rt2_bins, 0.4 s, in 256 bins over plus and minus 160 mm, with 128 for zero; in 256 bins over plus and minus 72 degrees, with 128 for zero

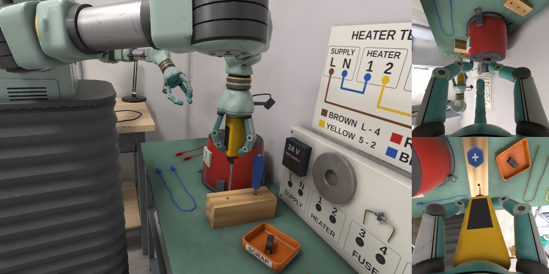R 462 -249 229, -3 -2 -100, -65 -76 3, 40, tips 0 -30 146, 27 13 146, -20 11 146. L 477 153 267, 25 -72 -64, 71 59 -39, 35, tips 0 26 146, 22 -13 147, -22 -13 146. Base. Camera 149 -770 481, 39 85 -35, 92 -40 5

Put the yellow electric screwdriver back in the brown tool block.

0 128 129 118 128 128 126 210 128 128 128 128 128 128 128 128 128 128 128 128 128 128 128 191 128 128 128 128 128 128 128 128 128 128 128 128
